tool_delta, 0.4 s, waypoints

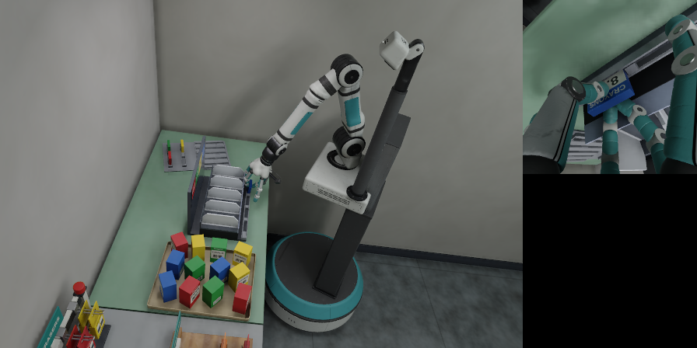R 104 1172 1280, -34 94 0, -94 -34 2, 14, tips 0 -16 147, 89 -29 145, 8 12 146, -8 11 147, -90 -29 145. Base. Camera 1228, 9 65 75, 99 -13 0

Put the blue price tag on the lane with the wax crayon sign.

R500503492500500500510t500496500i503499499m503504500r497504500l497499499 B500500500
